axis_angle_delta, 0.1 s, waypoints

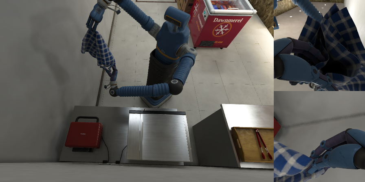R 743 -138 1707, 43 -34 -84, 79 59 17, 0, tips 15 28 144, 25 43 143, 5 43 144, -10 42 138. L 769 -53 1455, 17 -67 73, 96 28 4, 61, tips 15 -4 143, 24 -79 142, 6 -79 142, -9 -31 71. Camera 1007 640 2267, -30 -37 -88, -77 64 0

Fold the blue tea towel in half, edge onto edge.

right position: 0.0 0.1 0.0; rotation: 0.92 -0.01 0.39 0.4; gripper: 0.0; thumb: 0.3 3.3 -0.5; index: -0.7 -1.6 -1.0; middle: 0.0 -1.0 -0.7; ring: 0.0 0.1 0.0
left position: 0.6 -0.6 -0.2; rotation: -0.17 -0.37 0.91 0.7; gripper: 3.8; thumb: 0.0 -1.3 0.1; index: 0.0 1.3 0.0; middle: 0.0 1.4 0.0; ring: 0.0 0.1 0.0
